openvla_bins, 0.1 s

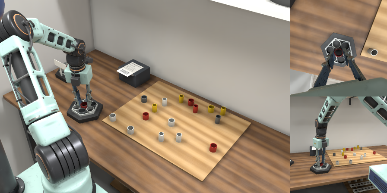R -266 21 1375, 1 74 67, 99 11 -13, 32. Base. Camera 907, 1 -80 -60

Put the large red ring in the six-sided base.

128 128 128 128 128 128 78 128 128 128
